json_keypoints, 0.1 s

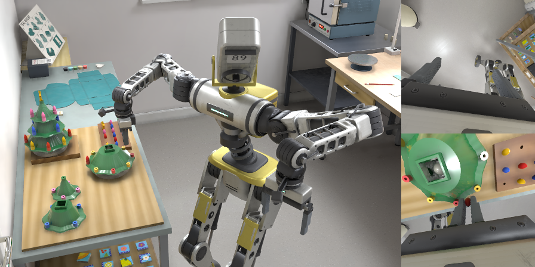R 194 -429 914, 0 -1 -100, -54 -84 1, 12. L 359 435 1105, 0 0 -100, 0 -100 0, 110. Base. Camera 1221 917 1942, -64 -58 -51, -67 74 0
{"right": {"points": [194.3, -428.3, 1034.5, 202.8, -415.7, 914.4, 185.6, -442.7, 914.6]}, "left": {"points": [358.8, 435.0, 1224.8, 358.8, 370.0, 1104.8, 358.7, 500.0, 1104.8]}, "base": [0.0, 0.0, 0.000]}

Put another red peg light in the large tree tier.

{"right": {"points": [198.7, -394.5, 1029.5, 204.0, -386.1, 909.5, 193.3, -403.0, 909.5]}, "left": {"points": [358.8, 434.9, 1225.4, 358.9, 369.9, 1105.5, 358.8, 499.9, 1105.4]}}
